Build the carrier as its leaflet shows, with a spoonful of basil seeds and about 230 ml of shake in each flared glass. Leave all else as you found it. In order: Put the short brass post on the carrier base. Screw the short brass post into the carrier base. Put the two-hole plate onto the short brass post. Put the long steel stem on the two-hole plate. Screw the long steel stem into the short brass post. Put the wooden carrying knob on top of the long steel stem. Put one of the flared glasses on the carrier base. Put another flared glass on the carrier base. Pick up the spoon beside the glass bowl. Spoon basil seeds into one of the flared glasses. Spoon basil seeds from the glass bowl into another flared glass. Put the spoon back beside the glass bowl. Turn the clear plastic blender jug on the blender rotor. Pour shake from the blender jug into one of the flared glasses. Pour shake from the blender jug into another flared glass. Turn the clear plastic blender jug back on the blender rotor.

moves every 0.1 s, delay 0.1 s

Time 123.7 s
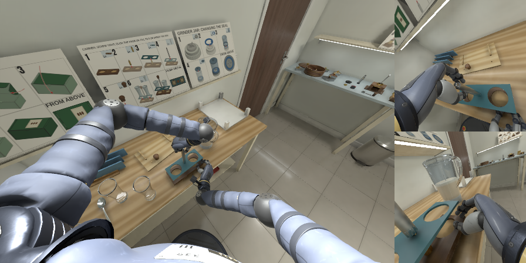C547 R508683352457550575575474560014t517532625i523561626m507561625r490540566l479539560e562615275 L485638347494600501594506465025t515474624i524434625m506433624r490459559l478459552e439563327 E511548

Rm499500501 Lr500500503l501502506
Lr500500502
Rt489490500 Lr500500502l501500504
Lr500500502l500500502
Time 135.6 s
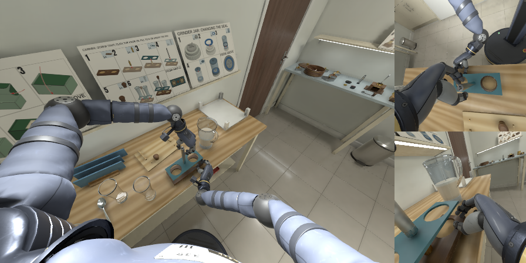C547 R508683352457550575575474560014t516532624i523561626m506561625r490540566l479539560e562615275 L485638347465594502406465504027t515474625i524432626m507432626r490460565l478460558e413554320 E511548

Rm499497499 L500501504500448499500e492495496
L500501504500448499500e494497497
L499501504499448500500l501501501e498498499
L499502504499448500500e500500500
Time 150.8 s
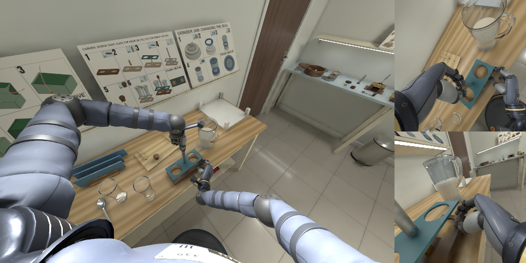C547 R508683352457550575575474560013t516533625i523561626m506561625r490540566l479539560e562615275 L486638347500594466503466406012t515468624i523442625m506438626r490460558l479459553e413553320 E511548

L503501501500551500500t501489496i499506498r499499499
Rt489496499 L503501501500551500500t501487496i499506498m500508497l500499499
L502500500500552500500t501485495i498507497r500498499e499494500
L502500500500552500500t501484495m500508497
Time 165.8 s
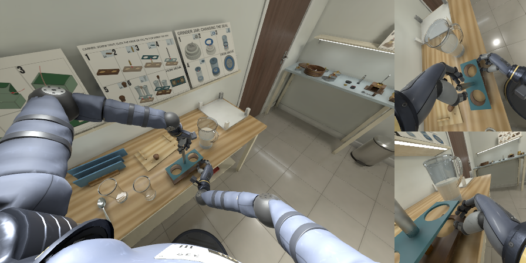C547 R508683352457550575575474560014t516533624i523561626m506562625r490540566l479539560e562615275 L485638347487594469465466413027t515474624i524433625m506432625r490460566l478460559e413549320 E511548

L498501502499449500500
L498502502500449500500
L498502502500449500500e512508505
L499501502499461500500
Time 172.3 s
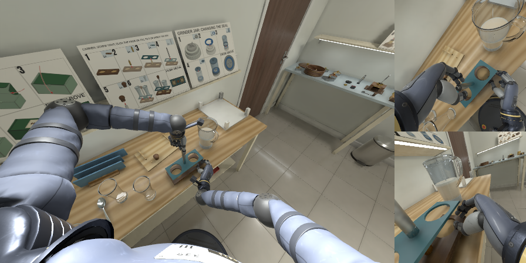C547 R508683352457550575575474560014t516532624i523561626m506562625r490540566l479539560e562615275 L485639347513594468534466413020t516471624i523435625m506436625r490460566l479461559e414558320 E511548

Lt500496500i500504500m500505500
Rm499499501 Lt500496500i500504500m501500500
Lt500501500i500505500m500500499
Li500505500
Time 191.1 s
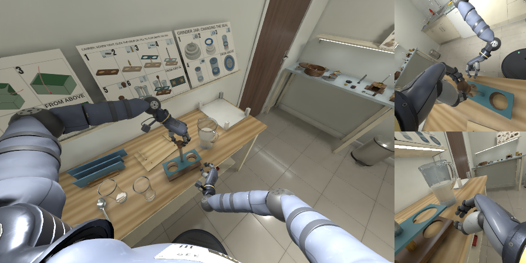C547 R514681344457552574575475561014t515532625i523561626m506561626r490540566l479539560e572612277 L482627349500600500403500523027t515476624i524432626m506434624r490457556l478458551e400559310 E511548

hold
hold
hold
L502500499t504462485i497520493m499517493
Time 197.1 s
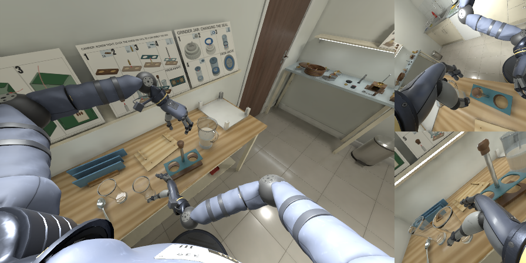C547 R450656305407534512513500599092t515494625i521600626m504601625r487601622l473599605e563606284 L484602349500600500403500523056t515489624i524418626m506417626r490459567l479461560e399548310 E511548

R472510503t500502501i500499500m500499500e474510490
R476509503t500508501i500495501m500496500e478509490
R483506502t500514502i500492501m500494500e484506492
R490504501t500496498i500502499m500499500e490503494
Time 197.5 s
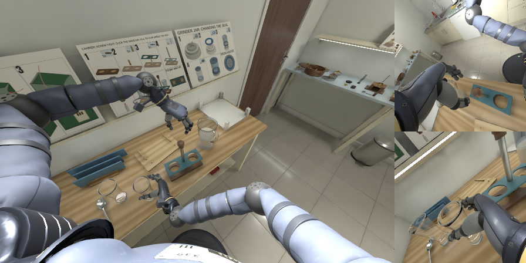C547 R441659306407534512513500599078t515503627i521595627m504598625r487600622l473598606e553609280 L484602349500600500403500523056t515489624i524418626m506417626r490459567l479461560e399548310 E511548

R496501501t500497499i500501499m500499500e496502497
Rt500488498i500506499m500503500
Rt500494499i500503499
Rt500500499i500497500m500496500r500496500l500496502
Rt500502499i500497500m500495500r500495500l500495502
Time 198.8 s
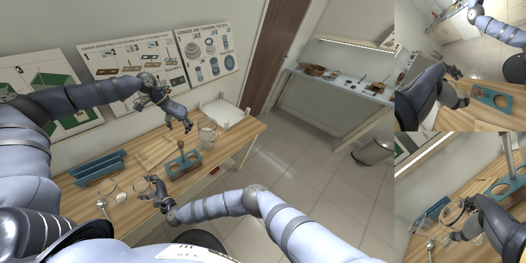C547 R440659306407534512513500599068t515505624i521589626m504586625r488587622l473582609e552610279 L484602349500600500403500523056t515489624i524418626m506417626r490459567l479461560e399548310 E511548

Rt500504500i500496500m500495500r500495500l500496500
Rt500504500i500496500m500501500r500495500l500496500
Rt500499500i500496500m500501500r500495500l500496500
Rt500501500i500501500m500499500r500498500l499500500
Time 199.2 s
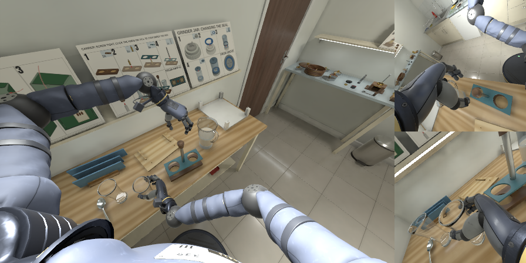C547 R440659306407534512513500599062t515508624i521585626m504585626r488581622l473578609e552610279 L484602349500600500403500523056t515489624i524418626m506417626r490459567l479461560e399548310 E511548

Rt500508500i500497500m500496500l500505500
Rt501518499i500493500m500494499l500505500
Rt501523497i500489499m500493498r500497500
Ri500489499
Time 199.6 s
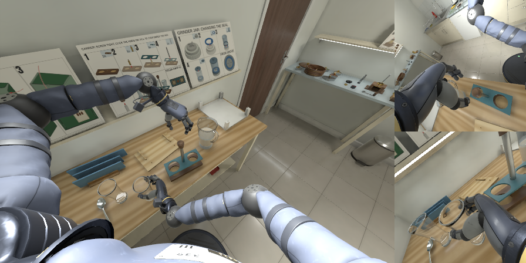C547 R440659306407534512513500599059t515510624i521585626m504584625r488581622l472581609e552610279 L484602349500600500403500523056t515489624i524418626m506417626r490459567l479461560e399548310 E511548

Rt501522497i500487499m500491499l500498500
Rr500496499
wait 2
Lt500502501i500497501m500499500r500501500
Lt500509501i499489501m500493500r500504511l500501504
Lt500517500i498483500m499484500r498489540l501499526
Lt500520499i497484499m498480500r495455554l497476546
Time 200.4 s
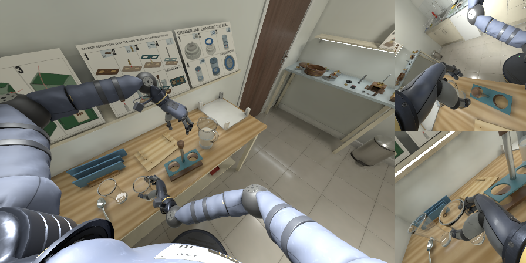C547 R440659306407534512513500599058t515510624i521584625m504583626r487580621l472579609e552610279 L484602349500600500403500523073t515497625i523407627m506410626r490463581l480463567e399548310 E511548

Lt500515498i498489498m498483499r497431541l492442540
Li499493498l491440518
Lr502477500l496462499
Lm500499500r501492498l500483493
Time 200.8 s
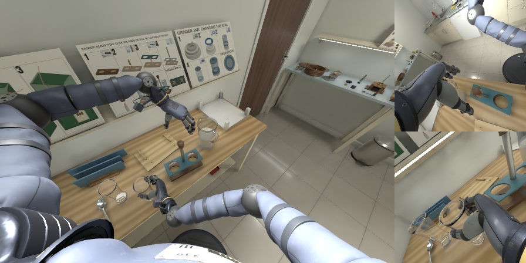C547 R440659306407534512513500599058t515510624i521584625m504583626r487580621l472579609e552610279 L484602349500600500403500523096t515512623i521395624m504394625r487397622l471404606e399548310 E511548

Ll501492496
L501500499t500498501i500502501m500502501r500497499l501496498
R500496500 L505499499500499498500m500502500l500499500
R501492499e500492508 L511497499499498496500r500501500
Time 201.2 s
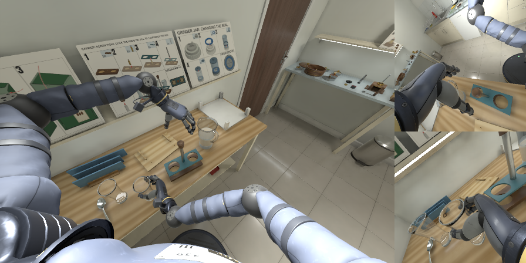C547 R440659306407534512513500599058t515510624i521584625m504583626r487580621l472579609e552610279 L484602349501600500403501522096t515511623i521396625m504395626r488395621l472397603e399548310 E511548

R504485499e502485515 L519494498498496493500
R508480499e506481519 L528492498497494490500
R516473499e513475523 L536491497496493487500
R524468498e519470526 L542490496495492485500
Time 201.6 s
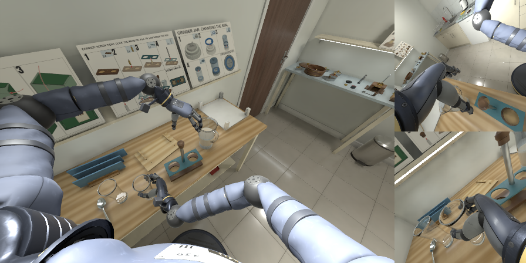C547 R444651306407534512513500599058t515510624i521584625m504583626r487580621l472579609e555602287 L496599348515599496402516514096t515510624i521397625m504396625r488395621l472397603e401551312 E511548

R531467497e524469524 L543488496495491484500
R535467496e528470520 L542488496494491483500
R538465496e532468517 L538486496494491483500
R539465497e534468514 L534485496493491484500
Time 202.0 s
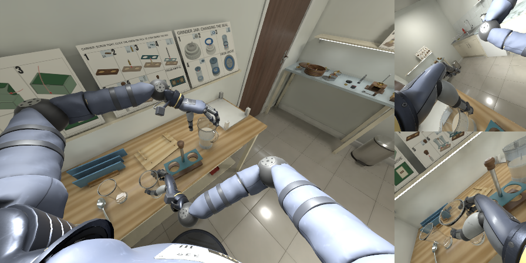C547 R458636304407534512513500599058t515510624i521584625m504583626r487580621l472579609e566589296 L515594346539592492408539499096t515510624i521397625m504396625r488395621l472397603e405555314 E511548

R539467499e535469510 L530482498493490485500
R537470502 L528482498492490485500
R538474509 L527481498492490485500
R539478515 L526482497491490485500
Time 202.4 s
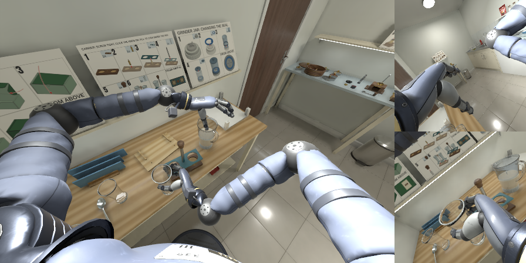C547 R475624305407535512513500599058t515510624i521584625m504583626r487580621l472579609e582575299 L528586346560579489420557480096t515510624i521397625m504396625r488395621l472397603e408560316 E511548

R539482522500501500500 L526480496492490485500
R537487526 L524480494492490486500
R536491530 L521479493492490486500
R535494533 L519477491492490486500
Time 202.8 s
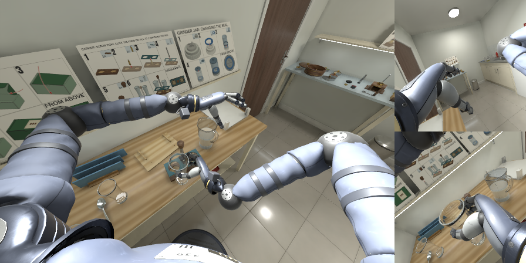C547 R491618317407535513514500599058t515510624i521584625m504583626r487580621l472579609e598564296 L539576344577563490438569462096t515510624i521397625m504396625r488395621l472397603e411562317 E511548

R530499537 L516476488493489486500
R524506540 L513475486495489487500e506487505
R516513541 L508475484496488487500
R511518541500501500500 L503476484497487488500
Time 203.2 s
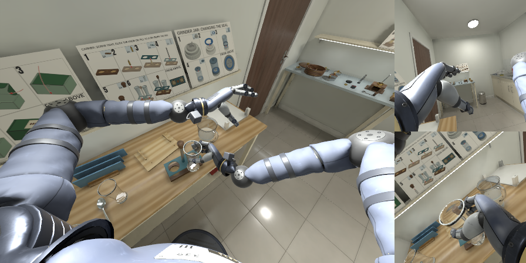C547 R501621334407534513514500599058t515510624i521584625m504583626r487580621l472579609e605561293 L545565339589546500461575447096t515510624i521397625m504396625r488395621l472397603e414558319 E511548

R507522543 L495479486498486489500
R505524545 L489484489498485489500
R503523540 L484492495498485489500
R500520532 L480500500497485489500
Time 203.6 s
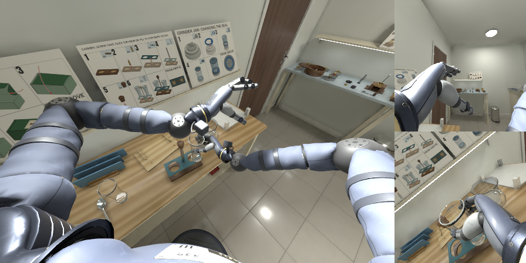C547 R503631352407534513514500599058t515510624i521584625m504583626r487580621l472579609e602570293 L542558335593531518486578439096t515510624i521397625m504396625r488395621l472397603e414559319 E511548

R495516521e484513505 L477509504495485488500
R490513511 L475516507494486488500
R487508502 L474519508494487488500
R488505496 L475520509494487488500
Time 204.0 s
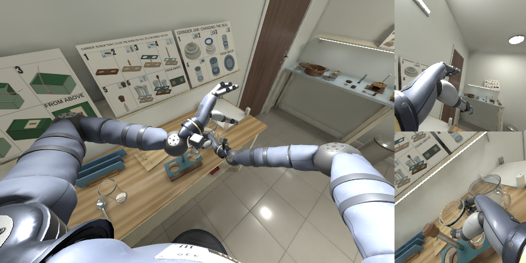C547 R500637358407534513514500599058t515510624i521584625m504583626r487580621l472579609e595575294 L531563338592518536513572432096t515510624i521397625m504396625r488395621l472397603e412571315 E511548

R492502495 L480517506495489490500
R495501496 L486513504496492493500
L493507502498496497500
L498503501499498499500
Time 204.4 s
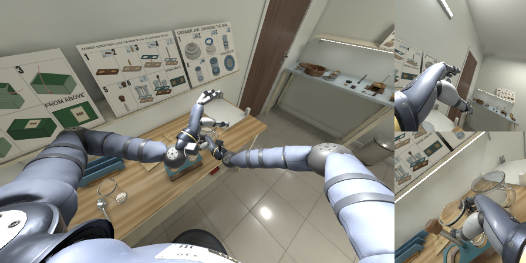C547 R497637357407534514515500599058t515510624i521584625m504583626r487580621l472579609e593575295 L524568341588510547529566431096t515510624i521397625m504396625r488395621l472397603e410578312 E511548

hold
hold
hold
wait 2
R499501500
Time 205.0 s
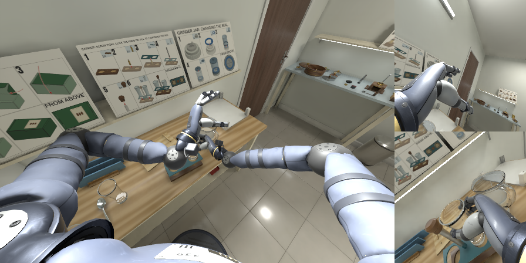C547 R497637357407534514515500599058t515510624i521584625m504583626r487580621l472579609e593575295 L524568341588510547529566431096t515510624i521397625m504396625r488395621l472397603e411579312 E511548

R498504500500500499500
R498508500500500498500
R499511500t500522497i499488499m501491498r501497500
R499513499500500499500
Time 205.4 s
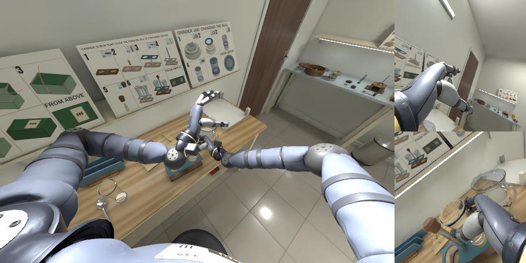C547 R497641357408536514515500599058t515510624i520584625m504583626r487580621l472579609e592577295 L524568341588510547529566431096t515510624i521397625m504396625r488395621l472397603e411579312 E511548

R499514499
R500517500
R501521499
R501521499
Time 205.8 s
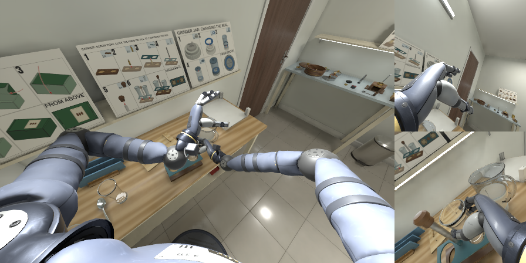C547 R497650356408537513514500599058t514510624i520584625m504583625r488580621l472579609e589583294 L524568341588510547529566431096t515510624i521397625m504396625r488395621l472397603e411579312 E511548

R500519499e495521491
R500516500
R501512500
R500506500
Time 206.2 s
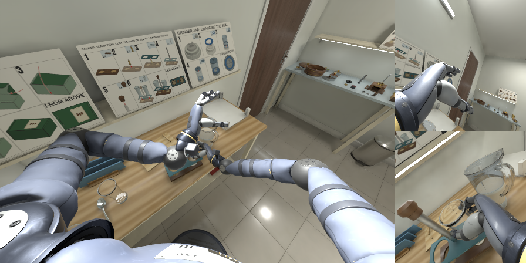C547 R497656357408536514514500599058t514510624i520584625m504583625r488580622l472579609e587590291 L524568341588510547529566431096t515510624i521397625m504396625r488395621l472397603e411579312 E511548

R500504499e500507496
Re501506496
R501501499
hold
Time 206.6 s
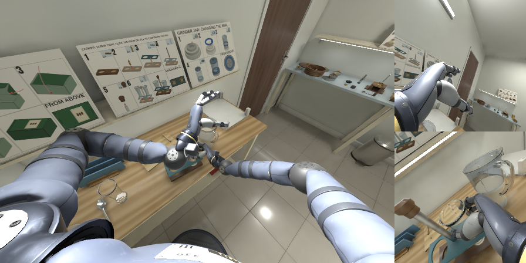C547 R497657357408536514515500599058t515510624i520584625m504583625r488580622l472579609e587592290 L524568341588510547529566431096t515510624i521397625m504396625r488395621l472397603e411579312 E511548

R500501500
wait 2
Rt500517498i500491499m500493499r500498500
Rt500506500i500497500m500498500r500499500
Rt500499500i500501500m500501500r500501500l500501500
Rt500498500i500502500m500502500r500502500l500503500
Rt500497500i500503500m500503500r500504500l500504500
Rt500496500i500504500m500504500r500505500l500505500
Rt500489500i500511500m500511500r500515500l500512498
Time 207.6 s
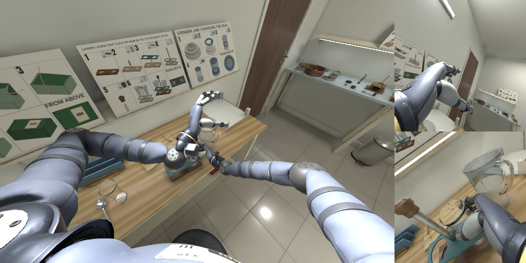C547 R497657357408537514515500599064t515507624i520587625m504586625r488583622l472583609e587592290 L524568341588510547529566431096t515510624i521397625m504396625r488395621l472397603e411579312 E511548

Rt500488500i500511500m500512500r500514500l500513497
Rt500491500r500512500
Rl500506497
Rr500502500
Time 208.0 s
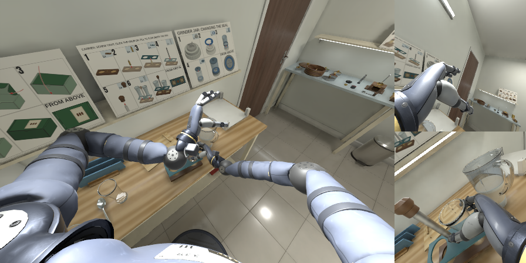C547 R497657357408537514515500599089t515495624i521598625m504598625r488599622l472596606e587592290 L524568341588510547529566431096t515510624i521397625m504396625r488395621l472397603e411579312 E511548

hold
hold
R503498499 L498501497499499499500
R506496499 L495504493498498497500
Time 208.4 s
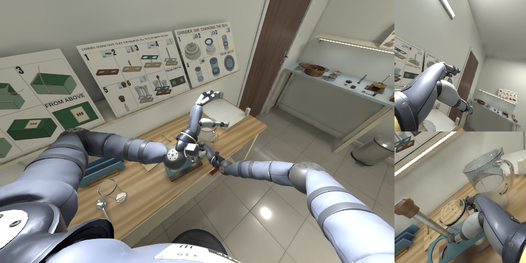C547 R498657356408537514515500599089t515495624i521599625m504598625r488599622l473595607e587592290 L523569340587510548531565430096t515510624i521397625m504396625r488395621l472397603e411579311 E511548

R511493498 L491507487496496494500
R516489497 L488511482494493492500e504519494
R523483496 L483515478492491490500e507524491
R527477495500500500500 L480517476492490489500
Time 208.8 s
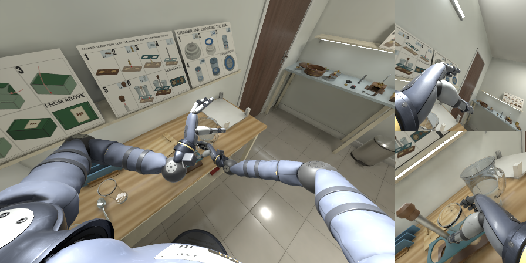C547 R504652355408537514515500599089t515495624i521599625m504598625r488599622l473595607e595588289 L518573333584505555543555429096t515510624i521397625m504396625r488395621l472397603e412587308 E511548

R529474495 L479518476492489489500
R529474494 L478519477492488489500
R532477493 L476522480492488488500
R535481492 L475525483492488488500e501534467
